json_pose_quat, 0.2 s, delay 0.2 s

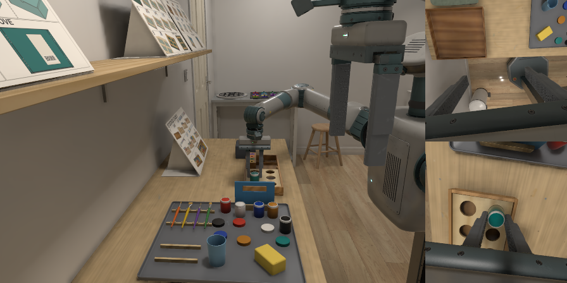R 455 -410 79, 0 0 -100, 99 -11 0, 38. L 395 395 477, 0 0 -100, 0 -100 0, 128. Base. Camera 594 861 627, 3 -95 -30, -100 -2 -4
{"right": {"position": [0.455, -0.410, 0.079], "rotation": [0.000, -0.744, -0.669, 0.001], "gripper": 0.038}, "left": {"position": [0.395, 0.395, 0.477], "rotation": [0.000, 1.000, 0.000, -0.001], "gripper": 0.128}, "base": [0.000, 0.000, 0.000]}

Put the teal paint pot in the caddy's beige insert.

{"right": {"position": [0.454, -0.410, 0.056], "rotation": [0.001, -0.743, -0.669, -0.002], "gripper": 0.025}, "left": {"position": [0.394, 0.396, 0.477]}}
